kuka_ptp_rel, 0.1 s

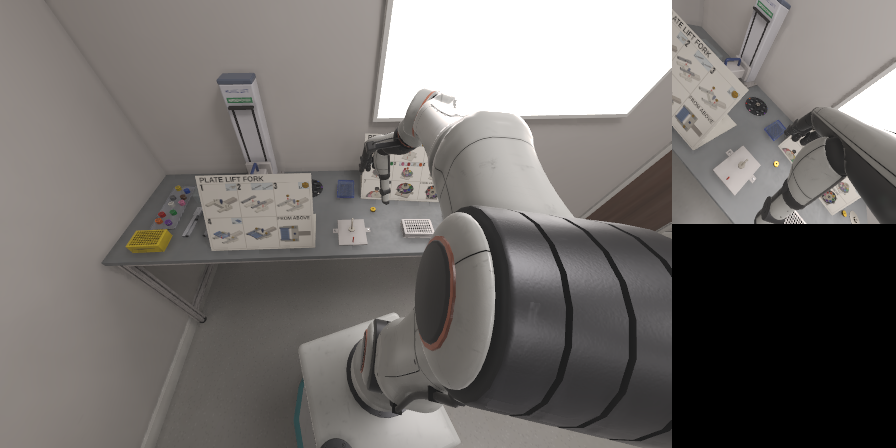R joints 29 -12 118 11 51 -56, 515 -158 316, 0 0 -100, 100 0 0, 136, tips 21 -15 175, 30 148 177, 6 149 178, -18 150 173, -40 147 146. Torso joints 503. Base. Camera 15 132 767, 62 -20 -76, -31 -95 0

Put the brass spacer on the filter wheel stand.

PTP_REL {A1 -0.06, A2 0.08, A3 -0.02, A4 -0.02, A5 -0.07, A6 0.07}
SET_index({index_x -1.0, index_y 0.0, index_z 0.0})
SET_middle({middle_x 0.0, middle_y -2.0, middle_z 0.0})
